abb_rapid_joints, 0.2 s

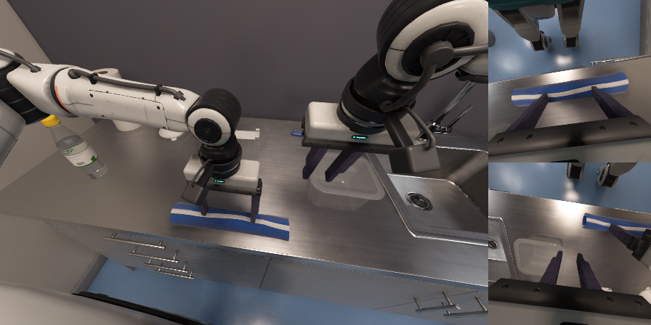R joints 120 32 -98 116 -78 84 -100, 415 -88 1081, 26 2 -97, -6 100 0, 36. L joints 102 33 -97 123 99 -84 91, 341 97 974, 0 0 -100, -5 100 0, 110. Torso joints 379. Base. Camera 149 17 1351, 69 15 -71, 21 -98 0
T_ROB_R: MoveAbsJ [120.2,31.5,-97.8,115.9,-78.0,83.7,-100.2], vmax, fine, tool0;
T_ROB_R: g_MoveTo 36.4;
T_ROB_L: MoveAbsJ [102.2,33.4,-96.8,122.8,98.8,-84.4,91.2], vmax, fine, tool0;
T_ROB_L: g_MoveTo 110.1;
Set_torso [379.0];
Set_base [0.0,0.0,0.0];

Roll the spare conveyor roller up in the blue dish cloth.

T_ROB_R: MoveAbsJ [120.3,31.5,-97.7,115.7,-77.9,83.9,-100.3], vmax, fine, tool0;
T_ROB_L: MoveAbsJ [103.0,33.6,-97.3,126.1,98.8,-83.4,94.4], vmax, fine, tool0;
Set_torso [377.3];
Set_base [-0.2,0.1,0.0];
